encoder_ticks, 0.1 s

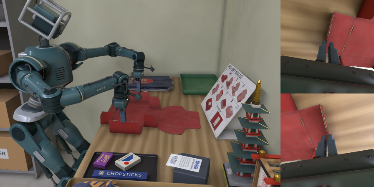R joints 81 42 -76 90 87 -93 45, 507 -197 84, 1 11 -99, 4 -99 -11, 6. L joints 91 49 -90 95 94 -85 48, 493 224 84, 2 -11 -99, 4 -99 11, 8. Torso joints 311. Base. Camera 808 -1247 617, -19 92 -35, 98 20 -1
2968,2529,1180,3075,3043,993,2561,6,3080,2603,1019,3125,3122,1080,2594,8,311,0,0,2048

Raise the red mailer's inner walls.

2960,2524,1173,3068,3038,1000,2558,12,3069,2596,1012,3118,3118,1088,2592,13,309,0,0,2048
